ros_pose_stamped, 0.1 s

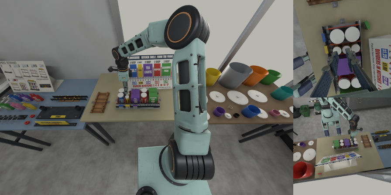R 503 248 946, 0 6 -100, 100 7 0, 23. Base. Camera -5 130 1477, 62 -4 -78, -7 -100 0
pose: {position: {x: 0.5026, y: 0.2484, z: 0.9460}, orientation: {x: -0.683, y: -0.730, z: -0.023, w: 0.022}}
gripper: {position: 0.0234}
base: {forward: 0.0000, left: 0.0000, turn_left: 0.000}

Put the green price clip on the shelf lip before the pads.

pose: {position: {x: 0.5613, y: 0.2671, z: 0.9432}, orientation: {x: -0.634, y: -0.771, z: -0.040, w: 0.049}}
